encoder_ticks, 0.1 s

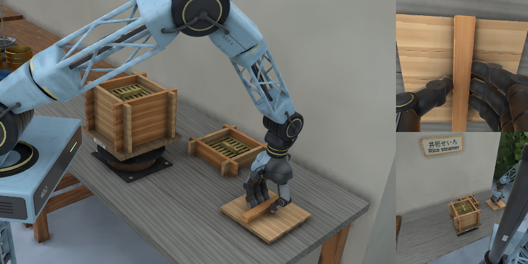R joints -6 52 21 96 -25 38 -96, 712 263 45, -3 2 -100, -72 69 4, 20, tips 0 -24 175, 30 20 178, 0 20 178, -30 20 178. Torso joints 473. Base. Camera 535 -851 847, -3 89 -46, 100 7 6
1978,2644,2290,3135,1765,2476,955,20,0,-24,175,30,20,178,0,20,178,-30,20,178,473,0,0,2048

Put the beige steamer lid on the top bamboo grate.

1987,2613,2304,3141,1775,2502,950,6,0,-4,167,30,9,175,0,8,175,-30,9,174,473,0,0,2048
